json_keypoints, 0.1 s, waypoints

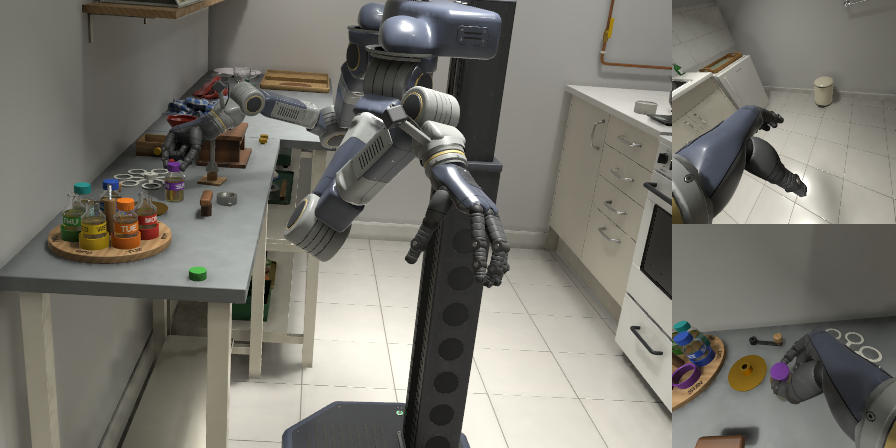R 528 -129 85, 23 63 -74, 94 -33 0, 14, tips 15 26 124, 15 66 125, 7 44 70, -10 40 63, -21 39 56. L 63 645 185, 24 34 -91, 64 -76 -12, 96, tips 15 12 123, 21 -106 124, 4 -106 125, -13 -107 122, -28 -104 102. Base. Camera 289 1512 546, -8 -94 -34, -100 6 7
{"right": {"points": [501.1, -205.5, 174.0, 512.1, -123.7, 85.2, 544.1, -135.0, 85.3], "thumb": [15.1, 26.2, 124.4], "index": [14.8, 66.2, 125.2], "middle": [6.7, 44.1, 70.2], "ring": [-9.9, 40.0, 62.5], "little": [-20.8, 39.0, 56.4]}, "left": {"points": [34.8, 604.2, 294.2, 100.0, 601.1, 178.0, 26.0, 689.3, 191.9], "thumb": [15.0, 12.0, 123.1], "index": [21.1, -105.6, 124.2], "middle": [3.9, -106.2, 125.3], "ring": [-12.6, -106.9, 121.5], "little": [-28.1, -104.4, 102.2]}, "base": [0.0, 0.0, 0.000]}

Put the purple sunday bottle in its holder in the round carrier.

{"right": {"points": [501.7, -201.9, 193.5, 518.7, -121.5, 105.5, 538.3, -128.5, 105.4], "thumb": [17.1, 48.1, 117.3], "index": [17.9, 45.7, 118.5], "middle": [6.7, 44.1, 66.2], "ring": [-9.9, 40.0, 59.8], "little": [-20.3, 40.0, 54.4]}, "left": {"points": [34.5, 604.3, 294.0, 100.0, 601.2, 177.9, 25.9, 689.4, 191.9]}, "base": [0.2, 0.4, 0.000]}
